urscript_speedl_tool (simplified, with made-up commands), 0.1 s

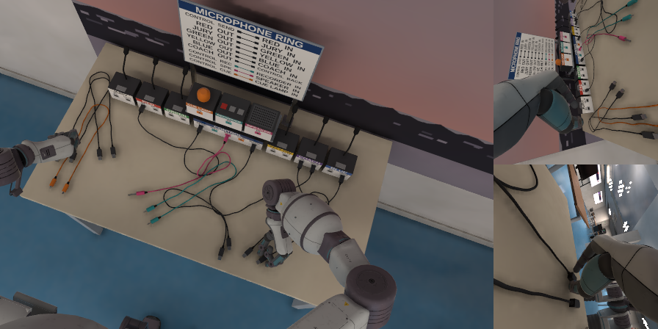R 164 1454 188, -45 80 -40, 49 -16 -86, 10, tips 20 36 153, 23 80 155, 9 54 93. L -486 1266 532, -13 70 71, -98 1 -19, 12, tips 21 -35 154, 23 -81 155, 8 -54 93. Base. Camera 1477, 7 94 34, 100 -7 0

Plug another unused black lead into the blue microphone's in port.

right: speedl(in_tool([0.018, -0.005, 0.025, 0.00, 0.00, 0.00]), a=5)
right: rq_move(230)
right: set_thumb([0.000, 0.000, 0.000])
right: set_index([0.000, 0.000, 0.000])
right: set_middle([0.000, 0.000, 0.000])
left: speedl(in_tool([0.000, 0.000, 0.000, 0.00, 0.00, 0.00]), a=5)
left: rq_move(230)
left: set_thumb([0.000, 0.000, 0.000])
left: set_index([0.000, 0.000, 0.000])
left: set_middle([0.000, 0.000, 0.000])
set_base([0.000, 0.000, 0.00])
